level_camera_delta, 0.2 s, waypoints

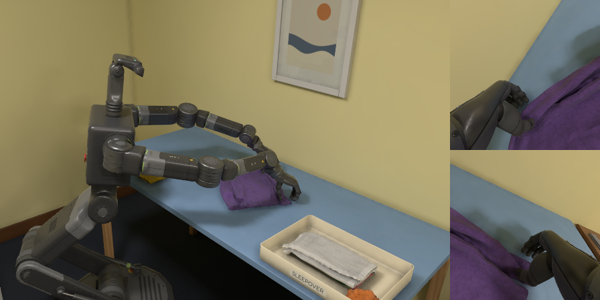R 300 921 1637, 4 100 1, 98 -4 19, 34, tips 15 22 124, 21 71 125, 4 71 125, -12 72 122, -28 74 109. L 243 921 1891, 4 100 1, -98 4 -19, 36, tips 15 -21 125, 21 -72 125, 4 -73 125, -12 -73 122, -28 -75 109. Base. Camera 1721, 1 40 92, 100 -3 0

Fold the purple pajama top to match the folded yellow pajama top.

R499502500500500500499t500500500i500500500m500500500r500500500l500500500 L500502500500500500501t500500500i500500500m500500500r500500500 B500500500
